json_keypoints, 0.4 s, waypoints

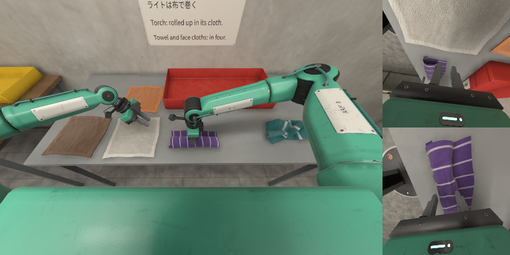R 454 -7 67, -1 0 -100, 100 0 -1, 45. L 521 225 111, 1 -53 -85, 100 1 0, 24. Base. Head 0 55. Camera 128 2 626, 57 0 -82, 0 -100 0
{"right": {"points": [454.2, -7.2, 186.6, 421.1, -7.6, 66.8, 486.1, -7.3, 66.4]}, "left": {"points": [520.1, 288.8, 212.6, 543.0, 225.6, 110.8, 499.2, 225.1, 110.7]}, "base": [0.0, 0.0, 0.000], "head": [0.000, 0.960]}

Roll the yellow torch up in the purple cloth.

{"right": {"points": [454.3, -7.7, 149.1, 421.1, -8.1, 29.3, 486.0, -7.8, 28.9]}, "base": [0.0, 0.1, 0.000]}
